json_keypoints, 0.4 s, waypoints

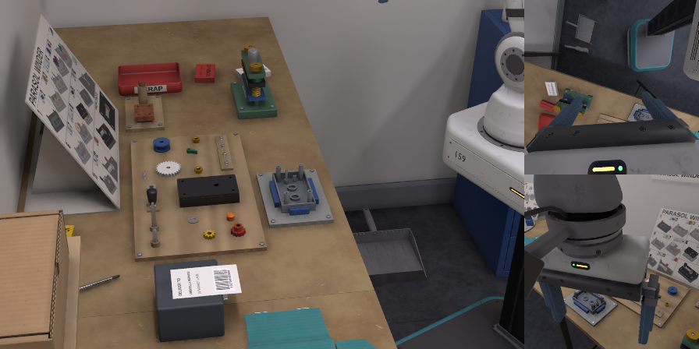R 112 -436 327, 0 0 -100, 0 100 0, 110. Base. Camera 1287 976 1020, -45 -71 -54, -84 54 0
{"arm": {"points": [111.9, -436.1, 447.1, 112.2, -501.1, 327.1, 112.2, -371.1, 327.1]}, "base": [0.0, 0.0, 0.000]}

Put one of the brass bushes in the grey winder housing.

{"arm": {"points": [115.3, -435.7, 447.0, 115.2, -500.7, 327.1, 115.2, -370.7, 327.0]}, "base": [35.2, -1.6, 0.062]}
